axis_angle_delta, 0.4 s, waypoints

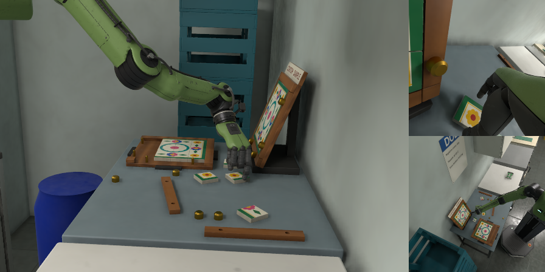R 357 -562 868, 0 0 -100, -60 -80 0, 41, tips 15 8 124, 14 85 125, 6 44 74, -10 40 66. Base. Camera -677 -972 1283, 86 43 -27, 46 -89 3

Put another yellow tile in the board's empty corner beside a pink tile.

position: 0.1 0.0 -1.2; rotation: 0.46 -0.89 0.00 1.0; gripper: 4.1; thumb: 0.0 0.0 0.0; index: 0.0 0.0 0.0; middle: 0.0 0.0 0.0; ring: 0.0 0.1 0.0
base: 0.0 0.0 0.0
